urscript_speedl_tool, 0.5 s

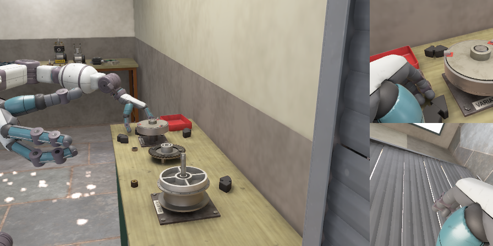R -211 183 630, 99 -11 7, 10 41 -91, 119, tips 21 -14 152, 30 130 154, 6 130 155. L -214 513 1584, 9 92 -39, -98 0 -22, 66, tips 21 -15 153, 30 -101 154, 6 -101 154. Base. Camera 541, 0 30 96, 100 1 0

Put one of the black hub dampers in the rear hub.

speedl(in_tool([0.000, 0.000, 0.000, 0.00, 0.00, 0.00]), a=5) # right
rq_move(0) # right
set_thumb([0.000, 0.000, 0.000]) # right
set_index([0.000, 0.000, 0.000]) # right
set_middle([0.000, 0.000, 0.000]) # right
speedl(in_tool([0.000, 0.000, 0.001, 0.00, 0.00, 0.00]), a=5) # left
rq_move(160) # left
set_thumb([0.000, -0.025, 0.000]) # left
set_index([0.000, 0.023, 0.000]) # left
set_middle([0.000, 0.023, 0.000]) # left
set_base([0.000, 0.000, 0.000])
